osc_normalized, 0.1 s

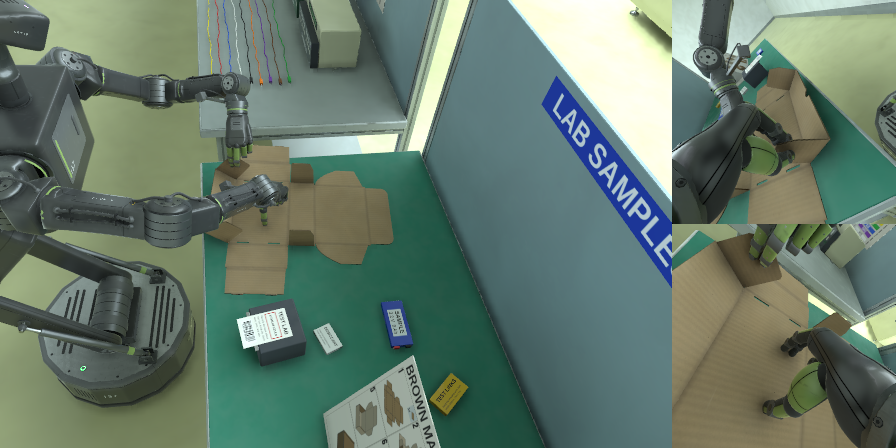R 555 8 17, 3 0 -100, 26 97 1, 78, tips 15 0 124, 24 94 125, 6 94 125, -10 40 66, -21 39 59. L 461 147 77, 2 -17 -98, 0 98 -17, 0, tips 15 -39 124, 24 -51 126, 7 -52 125, -10 -41 57, -22 -41 52. Base. Camera 531 -946 1117, 15 62 -77, 99 -12 10

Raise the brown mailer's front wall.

[0.000, 0.000, 0.000, 0.000, 0.000, 0.000, -0.33, 0.000, 0.000, 0.000, 0.000, 0.000, 0.000, 0.000, 0.000, 0.000, 0.000, 0.000, 0.000, 0.000, 0.000, 0.000, 0.075, -0.007, -0.032, 0.000, 0.004, -0.002, 1.00, 0.000, 0.000, 0.000, 0.000, 0.000, 0.000, 0.000, 0.000, 0.000, 0.000, 0.000, 0.000, 0.000, 0.000, 0.000, 0.000, 0.000, 0.000]
